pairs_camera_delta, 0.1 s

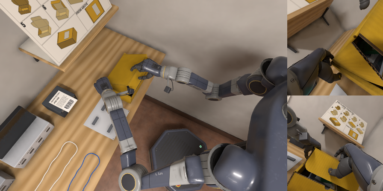R -37 -113 860, -70 18 69, -63 -61 -48, 29, tips 16 16 124, 15 77 125, 6 44 74, -10 40 64, -22 40 58. L -207 -49 920, -22 10 97, 41 91 -1, 30, tips 15 -16 124, 15 -78 126, 6 -44 74, -10 -40 66, -22 -39 59. Base. Camera 889, 11 -43 -90

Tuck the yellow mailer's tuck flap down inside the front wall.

R: position x=-4 y=+1 z=+8 rotation rx=+3.7 ry=-7.0 rz=+4.2 grip=-5 thumb thumb_x=-1 thumb_y=+6 thumb_z=-1 index index_x=+1 index_y=-4 index_z=-1 middle middle_x=+0 middle_y=+0 middle_z=+0 ring ring_x=+0 ring_y=+0 ring_z=+1 little little_x=+0 little_y=+0 little_z=+1 | L: position x=+0 y=+0 z=+1 grip=-1 thumb thumb_x=+0 thumb_y=+0 thumb_z=+0 index index_x=+0 index_y=+0 index_z=+0 middle middle_x=+0 middle_y=+0 middle_z=+0 ring ring_x=+0 ring_y=+0 ring_z=+0 little little_x=+0 little_y=+0 little_z=+0 | base forward=+0 left=+0 turn_left=+0.0
